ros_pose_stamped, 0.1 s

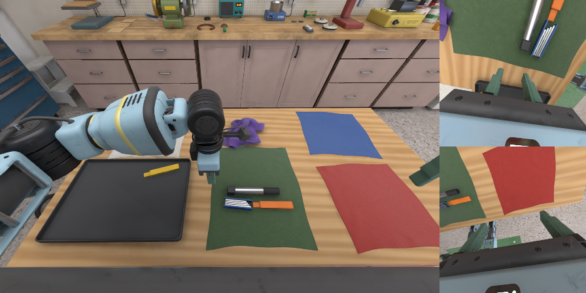R 323 -410 1098, 0 -1 -100, 0 -100 1, 110. L 432 22 946, 0 -2 -100, -100 0 0, 40. Base. Head 0 49. Camera 170 0 1356, 66 0 -75, 0 -100 0
right_pose: {position: {x: 0.3226, y: -0.4099, z: 1.0983}, orientation: {x: 1.000, y: 0.000, z: 0.001, w: 0.003}}
right_gripper: {position: 0.1100}
left_pose: {position: {x: 0.4320, y: 0.0221, z: 0.9456}, orientation: {x: 0.707, y: -0.707, z: 0.009, w: 0.007}}
left_gripper: {position: 0.0401}
base: {forward: 0.0000, left: 0.0000, turn_left: 0.000}
head: {pan: -0.001, tilt: 0.849}

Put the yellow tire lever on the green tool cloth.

right_pose: {position: {x: 0.3226, y: -0.4100, z: 1.0982}, orientation: {x: 1.000, y: 0.000, z: 0.001, w: 0.003}}
left_pose: {position: {x: 0.4480, y: 0.0670, z: 0.9446}, orientation: {x: 0.725, y: -0.688, z: 0.006, w: 0.004}}
left_gripper: {position: 0.0431}
base: {forward: 0.0000, left: -0.0001, turn_left: 0.000}
